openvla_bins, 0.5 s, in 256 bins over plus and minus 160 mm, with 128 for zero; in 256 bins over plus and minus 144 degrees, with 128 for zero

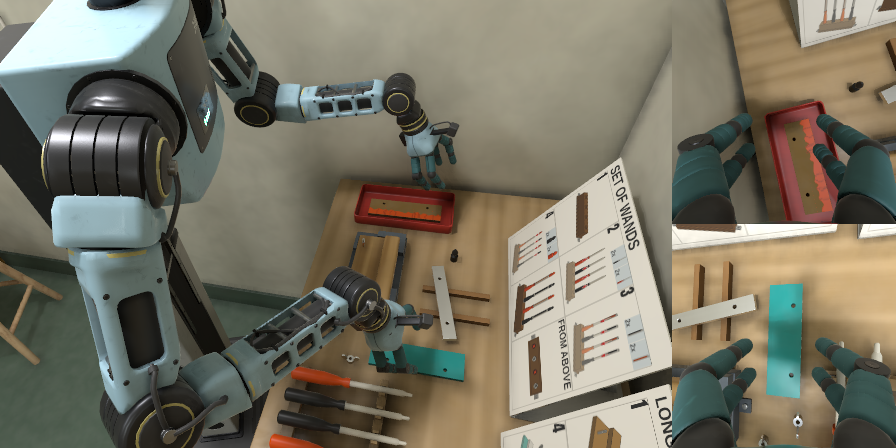R 126 224 834, 47 54 70, -18 83 -53, 64, tips 18 -40 131, 19 40 131, -19 40 131, -19 -40 131. L 241 -121 1060, 50 66 56, -44 75 -49, 66, tips 19 41 131, 19 -41 131, -19 -41 131, -19 41 131. Base. Camera 837, -7 -68 -73

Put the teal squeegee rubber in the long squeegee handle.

141 131 134 126 120 135 148 128 128 128 128 128 128 128 128 128 128 128 128 128 128 128 128 128 128 151 128 128 128 128 128 128 128 128 128 128 128 128 128 128 128
